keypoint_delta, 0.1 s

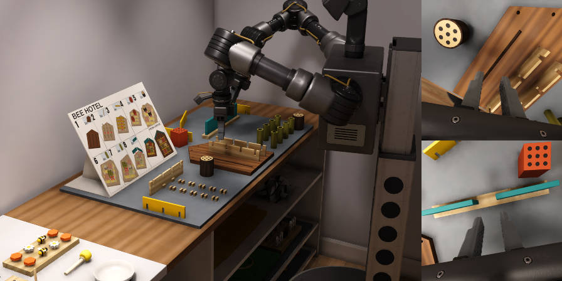R 89 796 2480, -30 94 16, 47 0 88, 26. L 41 799 2096, 0 100 0, 10 0 99, 26. Base. Camera 1681, 0 36 93, 100 0 0

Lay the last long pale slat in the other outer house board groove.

R500500500 L473503476491500500508500500 B500500500
